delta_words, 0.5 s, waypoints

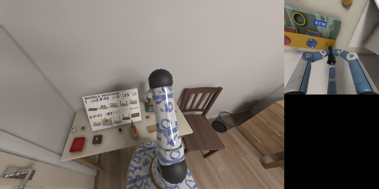R 61 673 605, -17 96 20, -97 -21 15, 10, tips 0 -15 146, 10 4 146, -10 9 147. Base. Camera 1598, 0 70 71, 100 0 0

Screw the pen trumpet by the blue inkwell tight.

R near 1 tipnear 12 cw 66 tipleft 14 close 10t500507497i489498495m510488493 B500500500
